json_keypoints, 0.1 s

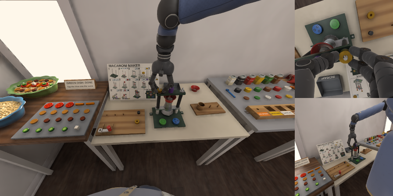R 611 -3 235, 0 0 -100, 14 99 0, 18, tips 0 -20 176, 15 20 177, -15 20 177. Head 8 42. Camera 138 7 586, 74 11 -67, 14 -99 0
{"arm": {"points": [610.9, -3.3, 355.3, 608.5, -21.6, 235.3, 613.9, 16.1, 235.4], "thumb": [0.0, -20.2, 175.9], "index": [15.2, 20.3, 177.5], "middle": [-15.2, 20.4, 177.3]}, "head": [0.139, 0.730]}

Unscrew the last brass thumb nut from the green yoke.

{"arm": {"points": [612.3, -2.6, 356.1, 616.4, -12.7, 236.1, 610.0, 9.5, 236.2], "thumb": [0.0, 2.3, 166.0], "index": [15.2, 3.4, 171.4], "middle": [-15.2, 5.5, 171.3]}}
